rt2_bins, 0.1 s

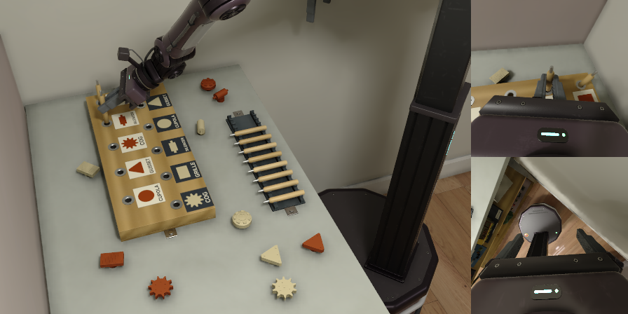R 278 -131 988, 0 0 -100, 0 -100 0, 110. L 619 416 893, 67 46 -58, 56 -83 0, 11. Base. Camera -206 1250 1788, 34 -64 -69, -88 -48 0

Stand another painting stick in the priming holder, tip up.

0 128 128 128 128 128 128 0 128 128 123 128 128 128 254 128 128 128
